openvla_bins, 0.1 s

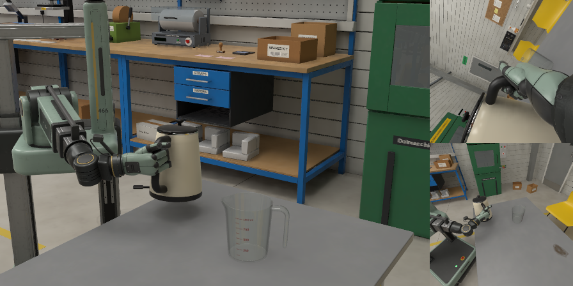R -124 14 1482, 74 -36 57, 66 25 -71, 0, tips 54 100 78, 21 38 72, 5 39 61, -12 44 66. Camera 662, 0 -96 -29

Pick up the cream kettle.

126 130 111 126 138 131 1 128 128 128 128 128 128 128 127 127 128 128 128
